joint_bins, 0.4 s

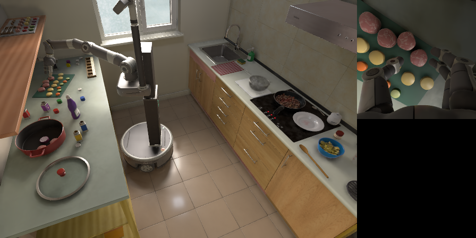R joints 26 71 30 30 -36 81 22, 872 -202 76, 30 18 -94, 49 -87 -1, 65, tips 0 -45 176, 30 43 178, 0 43 178, -30 125 157. Torso joints 801. Base. Camera -294 1589 1122, -3 -73 -68, -100 4 0

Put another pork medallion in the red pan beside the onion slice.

128 133 127 126 129 124 128 109 128 128 128 128 128 128 128 128 128 128 128 128 128 128 128 128
